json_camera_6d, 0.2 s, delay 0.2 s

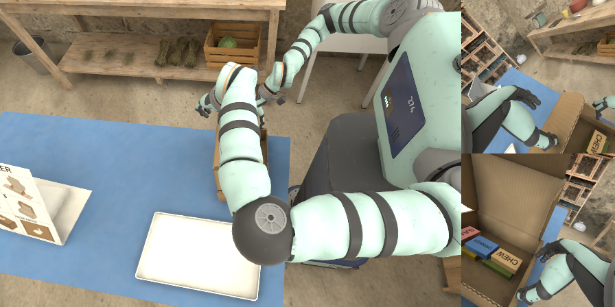R 71 -99 888, 4 81 58, -99 -4 13, 62, tips 15 2 104, 19 76 105, 3 76 105. L -33 -106 691, 22 38 90, 90 27 -33, 58, tips 13 -4 104, 18 -74 105, 3 -75 105. Base. Camera 1616, -7 -48 -87
{"right": {"position": [0.071, -0.099, 0.888], "rotation": [-0.126, 0.581, -0.804, -0.991, -0.042, 0.126], "gripper": 0.062, "thumb": [0.015, 0.002, 0.104], "index": [0.019, 0.076, 0.105], "middle": [0.003, 0.076, 0.105]}, "left": {"position": [-0.033, -0.106, 0.691], "rotation": [0.366, -0.887, 0.284, 0.905, 0.267, -0.331], "gripper": 0.058, "thumb": [0.013, -0.004, 0.104], "index": [0.018, -0.074, 0.105], "middle": [0.003, -0.075, 0.105]}, "base": [0.000, 0.000, 0.000]}

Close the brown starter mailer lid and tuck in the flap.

{"right": {"position": [0.073, -0.093, 0.896], "rotation": [-0.131, 0.585, -0.800, -0.990, -0.041, 0.132], "gripper": 0.062, "thumb": [0.011, 0.003, 0.105], "index": [0.017, 0.076, 0.105], "middle": [0.003, 0.077, 0.105]}, "left": {"position": [0.030, -0.087, 0.719], "rotation": [0.366, -0.886, 0.285, 0.906, 0.269, -0.327], "gripper": 0.058, "thumb": [0.012, -0.004, 0.104], "index": [0.018, -0.074, 0.105], "middle": [0.003, -0.075, 0.105]}, "base": [0.000, 0.000, 0.000]}
